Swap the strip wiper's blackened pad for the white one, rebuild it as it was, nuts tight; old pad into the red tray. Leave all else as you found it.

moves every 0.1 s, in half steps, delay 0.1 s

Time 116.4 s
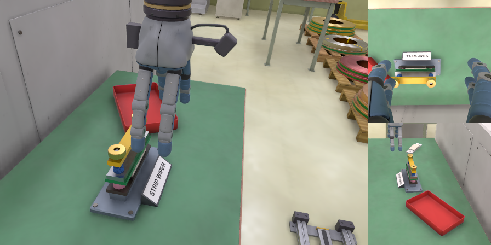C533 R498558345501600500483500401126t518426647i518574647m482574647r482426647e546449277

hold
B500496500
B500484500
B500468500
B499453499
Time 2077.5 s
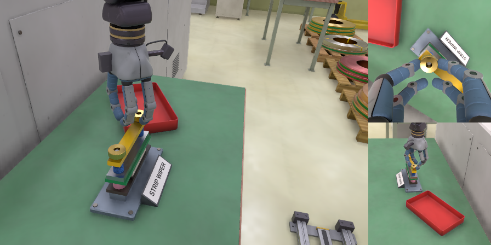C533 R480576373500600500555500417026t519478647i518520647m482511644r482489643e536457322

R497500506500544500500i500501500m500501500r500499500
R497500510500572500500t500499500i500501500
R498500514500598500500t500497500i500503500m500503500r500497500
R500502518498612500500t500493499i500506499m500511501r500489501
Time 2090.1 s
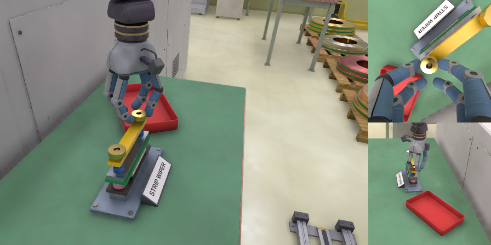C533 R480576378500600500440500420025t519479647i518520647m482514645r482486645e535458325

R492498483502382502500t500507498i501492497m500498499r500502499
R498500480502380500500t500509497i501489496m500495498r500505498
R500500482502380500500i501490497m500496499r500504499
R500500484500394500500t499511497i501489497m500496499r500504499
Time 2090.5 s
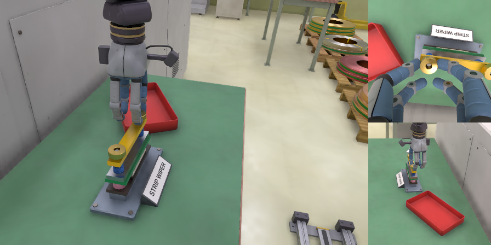C533 R479576375500600500519500402024t519479647i518520646m482511644r482489644e535457323

R505500487500416500500t499509497i501491497m500499499r500501499
R505500491500444500500i501489497m500499500r500501500
Ri501489497m500499500r500501500
R500500498500492500500t499508498i501491498m500502501r500498501
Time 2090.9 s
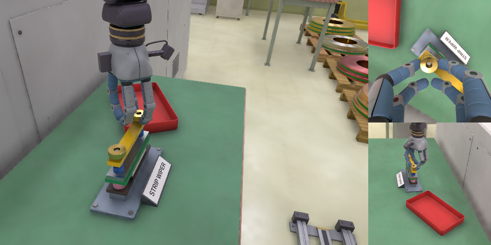C533 R480576373500600500558500418024t519479647i518520646m482510643r482490643e536457322

Rt499508497i501491497m500501500r500499500
Ri501491497
R500500500500504500500t500504499i500495499
R500500502500510500500t501500500i500500501m500499500r500501500
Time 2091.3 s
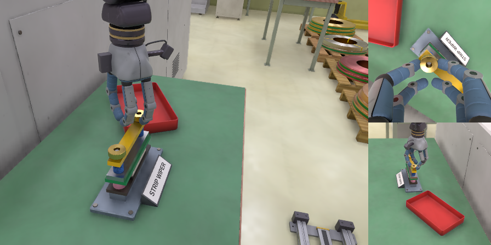C533 R480576373500600500558500419024t518479647i518520647m482510644r482489644e536457322

R498500502500520500500i500501500m500499500r500501500
R496500504500534500500t500499500m500501500r500499500
R497500508500560500500i500501499
R498500514498588500500t500499499m500502500r500498500
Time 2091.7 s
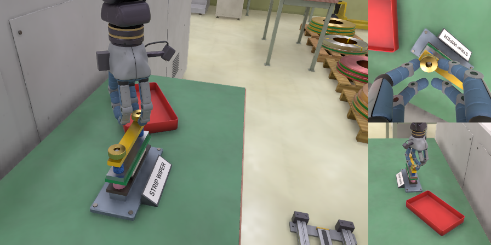C533 R479576374500600500536500407028t519477647i518522647m482511644r482489643e536457323

R500500516498608500500t500495500i500505500m500506501r500494501
R500500518500614500500t500492499i500508500m500514502r500486502
R504500518500616500500t500495500i500506500m500514502r500486502
R508502515498616500500t500499500m500511502r500489502
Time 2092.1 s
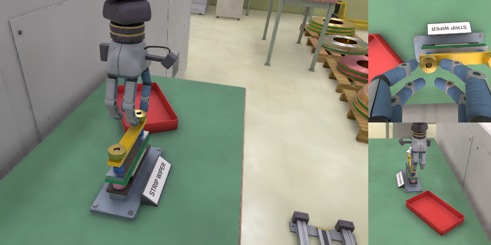C533 R479576377500600500470500405039t519471647i518526647m482519645r482481645e535458324

R512500513498616500500m500506501r500494501
R513500511498616498500r500497501
R515500508500616498500m500502501
R517500506500616500500
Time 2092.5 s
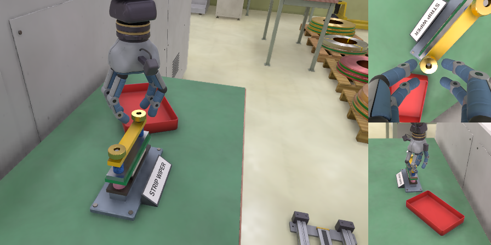C533 R482576380500600500406500466040t519472647i518528647m482527646r482473646e536458326

R518500502500616500500r500499500
R518500498498616500500
R515502494498616500500
R515500492500616500500
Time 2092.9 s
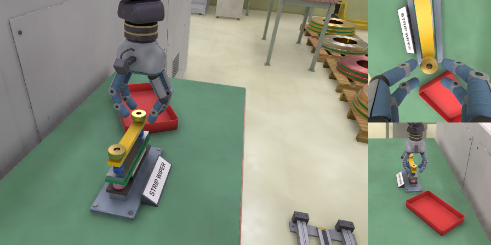C533 R485576380500600500411500545040t519472647i518528647m482528647r482472646e538457325

R513500488500616500500
R511498487500616500500
R508500483498616500500
R504500483498616500500
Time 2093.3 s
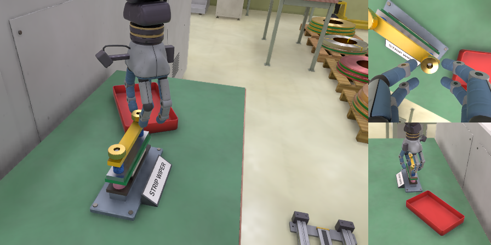C533 R488576377500600500471500596040t519472647i518528647m482528647r482472646e540455323

R500500482498616500500
R496500482498616498500
R494500485498616498500
R490502487500616500500
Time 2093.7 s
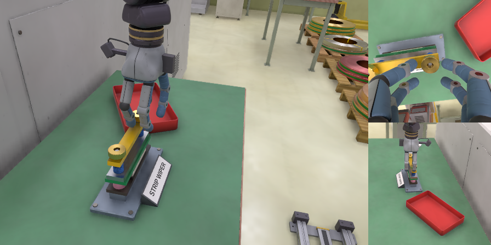C533 R487576374500600500550500587040t519472647i518528647m482528647r482472646e540455322

R488500487500616500500
R485500490500616500500
R483500494498616500500
R481502496498616500500
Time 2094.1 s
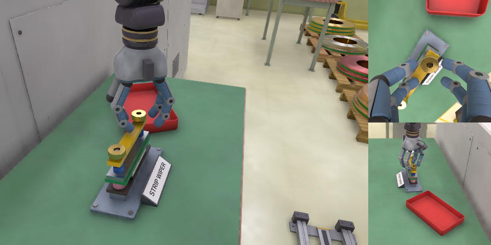C533 R485576372500600500594500533040t519472647i518528647m482528647r482472646e539455321

R482500500498616500500
R484500502500616500500
R488500503500592500500
R492500503500548500500
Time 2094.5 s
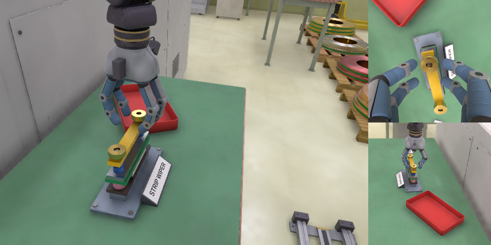C533 R481576372500600500589501455040t519472647i518528647m482528647r482472646e537456321

hold
hold
hold
Rt500504500i500497500m500496500r500503500
Rt500506500i500493500m500494500r500507500
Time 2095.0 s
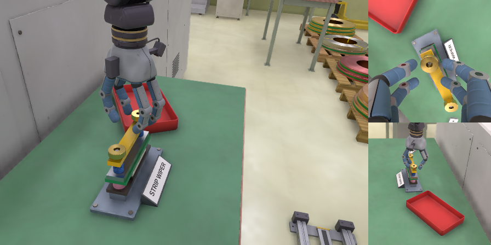C533 R481576372500600500583501445040t519472647i518528647m482528647r482472646e537456321

Rr500505500
Rt500506500m500494500r500505500
Rt500505500i500495500m500495500r500505500
Rt500502499i500497499m500496499r500503499
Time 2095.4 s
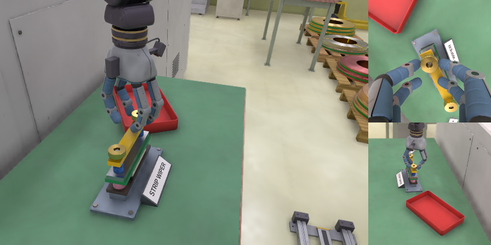C533 R481576372500600500583501445028t519479647i518522647m482521647r482478646e537456321

Rt499506498i500491497m500492497r500508498
Rt499510495i500485494m500487494r500512495
R502500500500496500500t500512495i500483494m500486494r500513495
R502500500500486500500t500513496i500482494m500489496r500511496
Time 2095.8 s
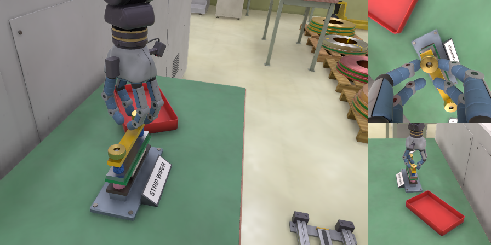C533 R481576372500600500584501446024t518480646i518520646m482509642r482490642e537456321

R504500498500468500500r500505498
R508498497500450500500i500483495m500498500r500503500
R512498497500426500500
R516500498502402500500t500511496i500485495m500499500r500501500
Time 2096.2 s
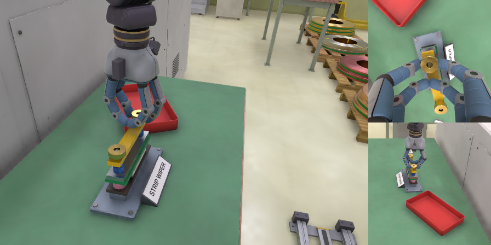C533 R482576372500600500597500476024t519480647i518520646m482506642r482493642e538456321

R516500500502388500500t499510497i500487496m500501501r500499501
R516500502500382500500t499508497i500489496m500503501r500497501
R515500506500382500500t499505498i500492498m500506502r500494502
R515500510502380500500i500492498m500506502r500494502
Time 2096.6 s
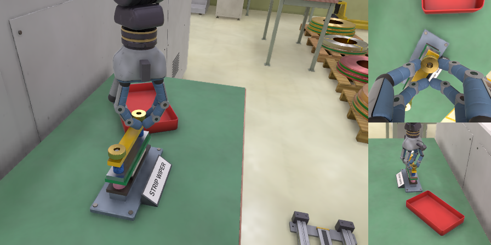C533 R486576372500600500585500553025t519480647i518521647m482509643r482490643e539455321

R514500513502380500500t500503499i500493498m500505502r500495502
R508500517500380500500t500506498i500489497m500501500r500499500
R504500518500382500500t500509497i500485495m500495498r500505498
R502500518500382502500t500510497i500484495m500493497r500507497
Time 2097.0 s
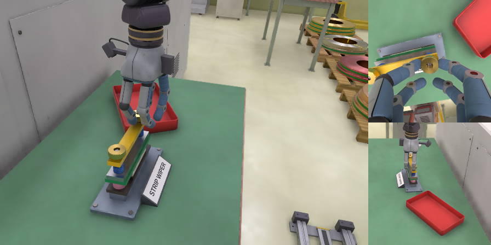C533 R487576375500600500519500598025t519480646i518521647m482512644r482487644e540455322

R500500516502382500500t499508498i500487496m500496499r500504499
R498500516502380500500t499509497i500487495r500502499
R492500515502380500500
R492500515500382500500t499508497i500488496r500499500
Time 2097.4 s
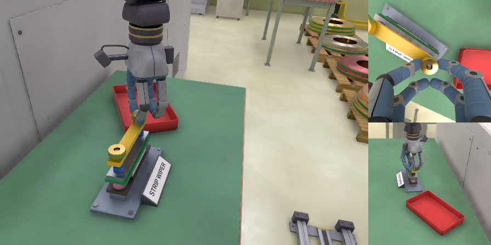C533 R487576378500600500449500586024t519480647i518520646m482508643r482491643e540456324

R487500512500382500500t499507498i500490497m500502501r500497501
R485500508500380500500t499506498i500491497m500503501r500496502
R483498506502380500500m500504501
R482500502502382500500t499505498i500493498m500504501r500496501
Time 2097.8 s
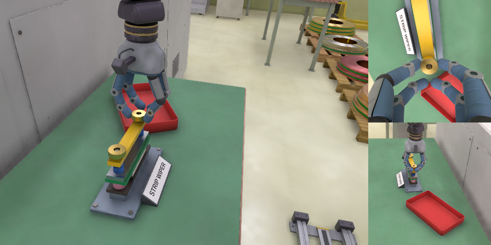C533 R484576380500600500401500510025t519480647i518521646m482510644r482488644e537458326

R482498498502382502500
R483500496500380502500t499507498i500492498m500499500r500500499
R485500490500380500500m500499500r500501500
R484500488502382500500t500509497i500489497m500497499r500503499
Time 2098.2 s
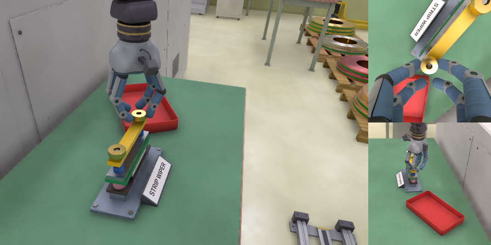C533 R480576379500600500425500434025t519480647i518520646m482511644r482487644e536458326

R490500483502382500500t500506498i500492498m500501500r500500501
R492498485502382502500m500501500
R496500482500382500500t499508497i500492497m500501500r500500501
R500500482500382500500t499506498i500494498m500502501r500498500
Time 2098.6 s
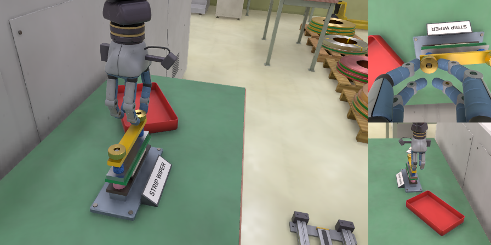C533 R479576376500600500487500401025t519479647i518520647m482511644r482487645e535458324

R500500482500392500500t499507498i500493498m500500501r500500499
R504498485500414502500t499506498i500494498m500502501r500498500
R503500492500444500500t499507498i500492498m500499500r500501500
R502500496500474500500t500509497i500490497m500497498r500502499
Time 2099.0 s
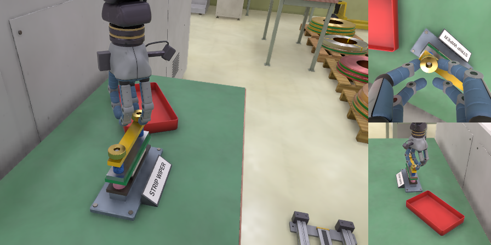C533 R480576373500600500555500417025t519479647i518520646m482513645r482486644e536457322

Rt500510497i500489497m500495498r500504499
Ri500488496r500504498
Rt499511496i500487495m500496498r500505498
R500500500500504500500t500506498i500493498m500499499r500501499
R500500502500510500500t500499500i500500501m500502501r500498501
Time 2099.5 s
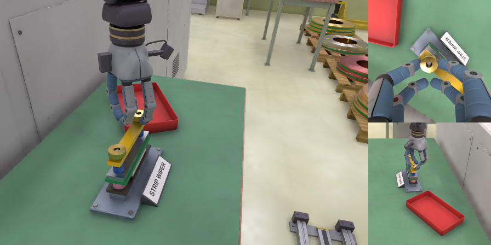C533 R480576373500600500558500419024t519479647i518520646m482508643r482491643e536457322

R498500502500520500500i500501500m500504501r500496501
R496500504500534500500t500499500i500501500r500496501
R497500508500560500500i500501500m500503501r500497501
R498500514500588500500t500499500i500501500m500503501r500497501
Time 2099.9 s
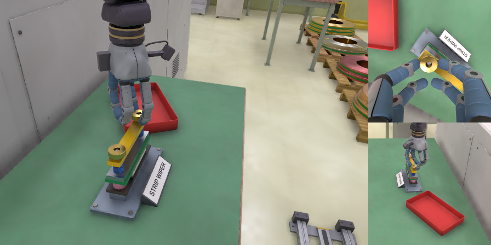C533 R479576374500600500542500409028t519477647i518521647m482511643r482488643e536457323

R500500516498608500500t500495500i500505500m500506501r500494501
R500500518498614500500t500493500i500507500m500513502r500488502
R504500518498616500500t500495500i500506500m500513502r500488502
R508502515500616498500t500499500i500503500m500511502r500490502
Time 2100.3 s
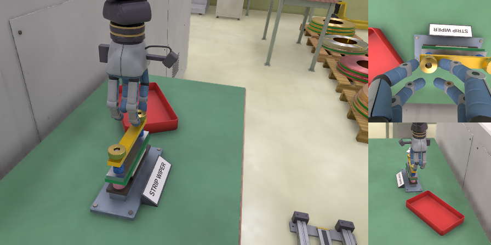C533 R479576377500600500470500405038t519472647i518526647m482519645r482480645e535458325

R512500513500618498500
R513500511500618500500
R515500508498616500500m500502500
R517502506498616500500r500499500
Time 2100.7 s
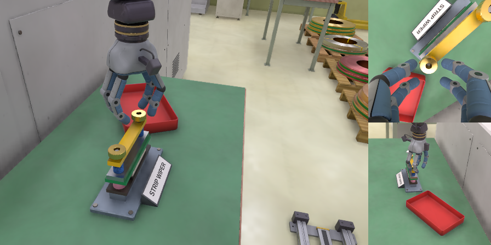C533 R481576380500600500414500449040t519472647i518528647m482527646r482473646e536458325

R518502502498616500500
R518500498500616500500
R515500494500616500500
R515500492500616500500
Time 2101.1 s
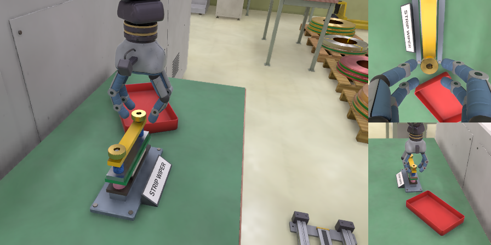C533 R485576380500600500407500536040t519472647i518528647m482528646r482472646e538457325

R513498488498616500500
R511498487498616500500
R507500487498592498500
R503502494500550498500
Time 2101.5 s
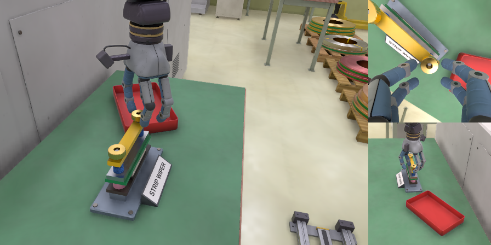C533 R487576377500600500462500592040t519472647i518528647m482528646r482472646e540456323

hold
R500500500
hold
Rt500505499i500496499m500497500r500503500
Rt500506499i500494499m500494500r500505500
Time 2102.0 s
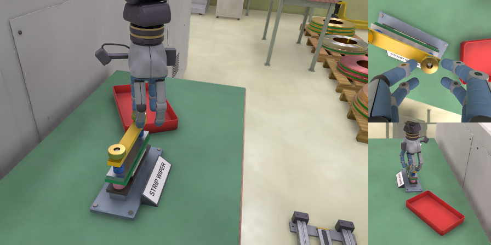C533 R488576377500600500474500597040t519472647i518528647m482528646r482472646e540456323

Rt500506500i500495500m500491500
Rt500505500i500496500m500496500r500505500
Rt500504500i500496500m500496500r500505500
Rt500501500i500495500m500497500r500505500
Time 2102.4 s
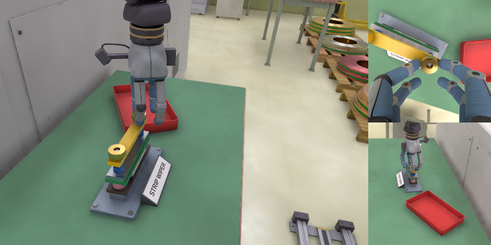C533 R488576377500600500474500596028t519479647i518523646m482521646r482478646e540456323

Rt500503499i500496499m500496499r500503499
Rt500507497i500490497m500491497r500508497
Rt500512496i500485495m500486495r500513495
Ri500484494m500487495r500512495
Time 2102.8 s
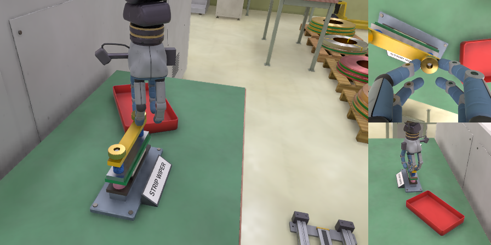C533 R488576377500600500474500596026t519479647i518521647m482517645r482482646e540456323

R500500500500494500500t500513496i500483494m500491497r500509497
R500500502500486500500
R498500504500470502500
R497500506500450502500t499511497i500484495m500499500r500501500
